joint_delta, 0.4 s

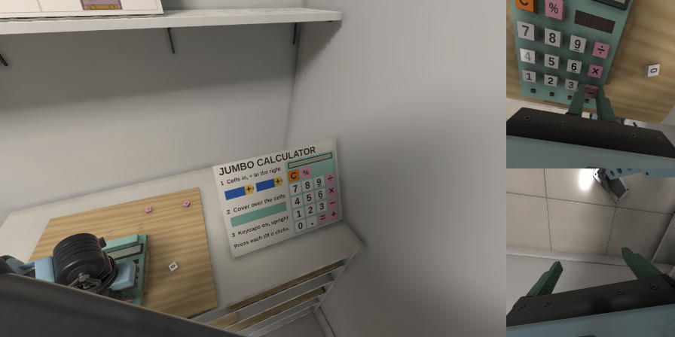R joints -3 28 -51 52 -163 22 -102, 40 -338 445, 1 0 -100, 62 79 0, 110. L joints -19 59 2 135 -130 88 66, 218 373 852, 1 -1 -100, 50 -87 1, 21. Torso joints 506. Base. Head 12 41. Camera 112 18 1439, 74 16 -66, 21 -98 0

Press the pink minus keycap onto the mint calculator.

L507494485484489490492479 B500500500
